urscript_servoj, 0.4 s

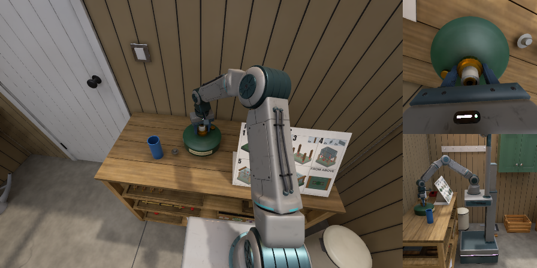R joints -5 49 25 87 -25 50 17, 604 214 894, 1 0 -100, -37 93 0, 57. Torso joints 544. Base. Head 6 49. Camera 2 158 1552, 66 6 -75, 10 -100 0
servoj([-0.0902, 0.8565, 0.4408, 1.5114, -0.4404, 0.8680, 0.3002])
rq_move(122)
set_torso([0.544])
set_base([0.000, 0.000, 0.0000])
set_head([0.0987, 0.8487])

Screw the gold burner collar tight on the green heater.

servoj([-0.2326, 0.8152, 0.2224, 1.5141, -0.2264, 0.8361, 1.0944])
rq_move(145)
set_base([0.000, 0.000, 0.0005])
set_head([0.0976, 0.8487])
